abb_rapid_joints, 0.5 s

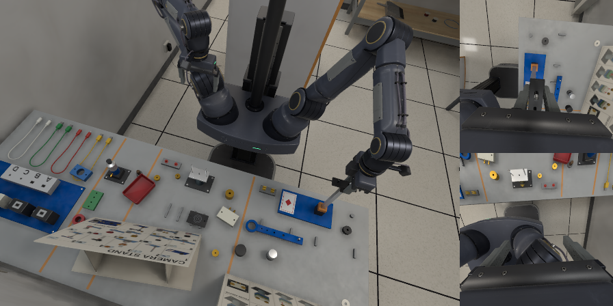R joints -40 -31 4 125 -13 100 42, 155 -201 353, 0 0 -100, 0 -100 0, 110. L joints 19 2 3 103 -21 71 79, 364 368 283, 0 0 -100, 100 -4 0, 28. Torso joints 520. Base. Camera 806 41 1002, -53 -8 -85, -26 96 7
T_ROB_R: MoveAbsJ [-39.6,-31.3,3.5,125.1,-13.1,99.5,41.6], vmax, fine, tool0;
T_ROB_R: g_MoveTo 110.0;
T_ROB_L: MoveAbsJ [18.5,2.0,3.4,102.5,-20.5,70.9,78.7], vmax, fine, tool0;
T_ROB_L: g_MoveTo 27.5;
Set_torso [520.1];
Set_base [0.0,0.0,0.0];

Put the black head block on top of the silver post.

T_ROB_L: MoveAbsJ [19.6,2.0,2.2,106.8,-21.0,66.3,78.3], vmax, fine, tool0;
T_ROB_L: g_MoveTo 22.3;
